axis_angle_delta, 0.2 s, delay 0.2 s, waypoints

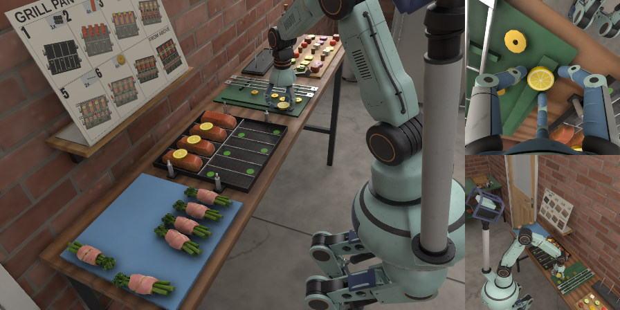R 309 -321 30, 0 0 -100, 24 97 0, 59, tips 0 -38 147, 33 19 147, -33 19 146. Base. Camera 132 789 692, 27 -74 -62, -96 -26 -10

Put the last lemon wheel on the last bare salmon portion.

position: 0.0 0.0 0.0; rotation: -0.12 -0.14 -0.98 0.3; gripper: 2.9; thumb: 0.0 1.4 -0.2; index: -1.3 -0.8 -0.3; middle: 1.3 -0.8 -0.2
base: 0.0 0.0 0.0
